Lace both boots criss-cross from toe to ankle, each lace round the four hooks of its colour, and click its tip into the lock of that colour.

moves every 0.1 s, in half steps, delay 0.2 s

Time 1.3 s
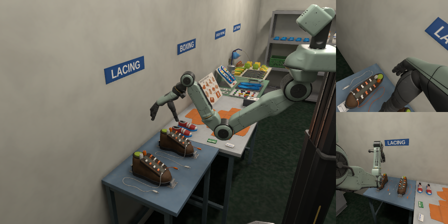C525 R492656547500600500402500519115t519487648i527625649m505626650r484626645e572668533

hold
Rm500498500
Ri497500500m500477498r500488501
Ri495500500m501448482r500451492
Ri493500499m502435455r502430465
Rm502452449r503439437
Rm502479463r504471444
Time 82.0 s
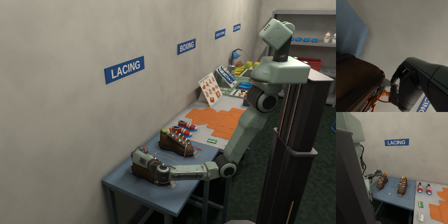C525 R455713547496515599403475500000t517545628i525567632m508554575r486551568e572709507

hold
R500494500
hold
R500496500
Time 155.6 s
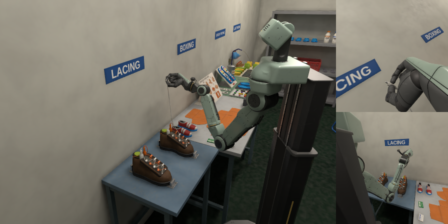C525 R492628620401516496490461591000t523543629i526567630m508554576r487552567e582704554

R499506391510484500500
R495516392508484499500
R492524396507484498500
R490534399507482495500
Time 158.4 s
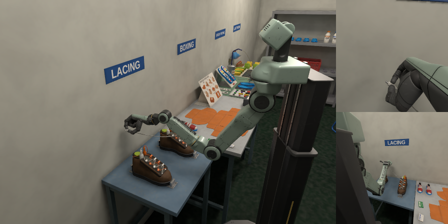C525 R432689569434572479438464570000t523543629i525567630m508554576r487552567e561702534

R503500500
hold
R502500501
hold
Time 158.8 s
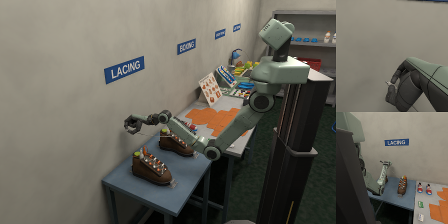C525 R432689569434572479438464570000t523543629i525567630m508554576r487552567e561702534

hold
hold
hold
R508464525510502500500t502516492i504484488r500499501
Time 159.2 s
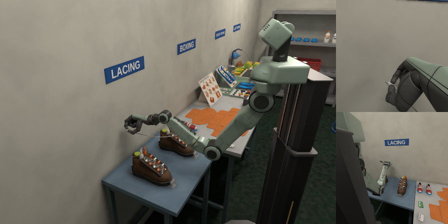C525 R432689570434572479438464570000t523543629i525567630m508554576r487552567e561702534

R520428548518506500500t503525485i506476481
R535412552520508501500t503527483i506475479
R547416546519508502500t504529483i507473479
R553418543519508502500t504528483i507473478
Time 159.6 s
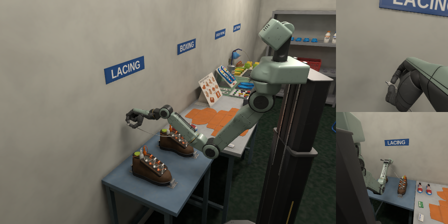C525 R437677578433574489441456568000t523543629i525567630m508554576r487551568e559700537

R554422547520508501500r500500499
R558432552520510498500
R564440558518512497500
R568446559519512495500
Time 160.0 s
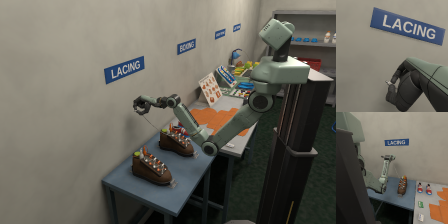C525 R449660589432574505446446564000t523544629i525567631m508554576r487551567e559698542

R571450558519512495500
R577456555519512495500
R579462555518514494500
R580472557518514491500
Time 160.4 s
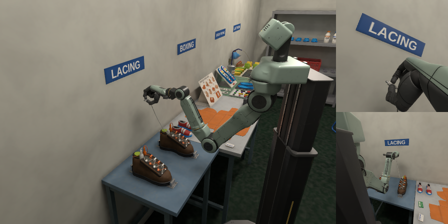C525 R466649602436574522450439561000t523544629i525567631m508554576r487551567e561697548

R577480560519514490500
R567492570519516487500
R552502581518516484500
R531516592519514480500
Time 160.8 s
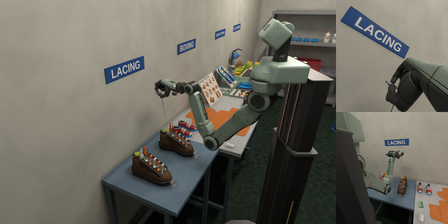C525 R483644617445574539451434557000t523544629i525567631m508554576r487551567e565697553

R511528597519510477500
R496538597519508474500
R484544593520506472500
R478552588521504471500
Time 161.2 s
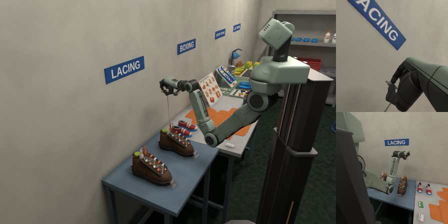C525 R488650639462576553444436552000t523544629i525567631m508554576r487551567e566695559

R474560579521502471500
R478574565520500470500
R484588551518498468500
R489598535517496467500i507472476
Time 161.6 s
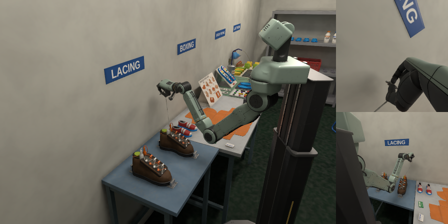C525 R484663657481574564431443545000t523544629i524567631m508554576r487551567e565692562

R495602516517496467500t503527484
R497592487518494468500
R499576460521492471500
R502556434523490475500
